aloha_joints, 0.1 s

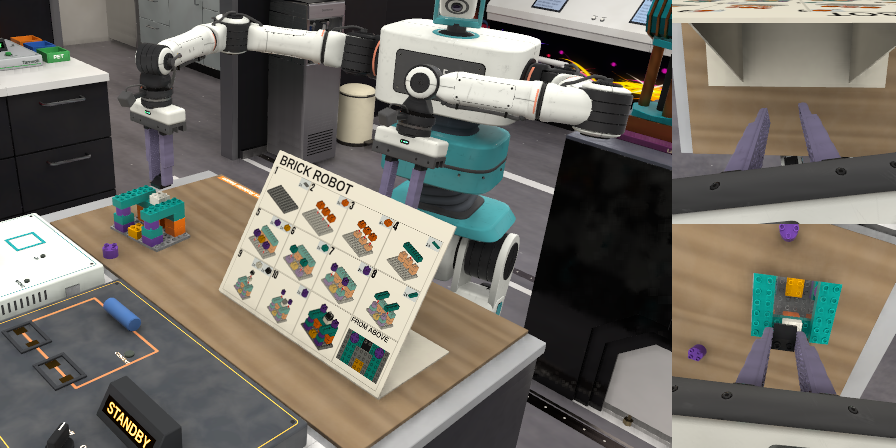R joints 101 66 -103 78 -85 89 19, 489 -478 142, 0 0 -100, -14 -99 0, 31. L joints 101 28 -92 108 -91 87 75, 451 70 187, 21 -2 -98, -9 -100 0, 41. Torso joints 398. Base. Camera 1528 542 748, -79 -43 -44, -51 86 6
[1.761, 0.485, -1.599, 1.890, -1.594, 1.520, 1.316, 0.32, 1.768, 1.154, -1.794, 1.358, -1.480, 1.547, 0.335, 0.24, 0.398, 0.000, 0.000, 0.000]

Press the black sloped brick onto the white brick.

[1.761, 0.484, -1.599, 1.890, -1.594, 1.520, 1.316, 0.32, 1.744, 1.181, -1.799, 1.366, -1.496, 1.518, 0.292, 0.11, 0.398, 0.000, 0.000, 0.000]
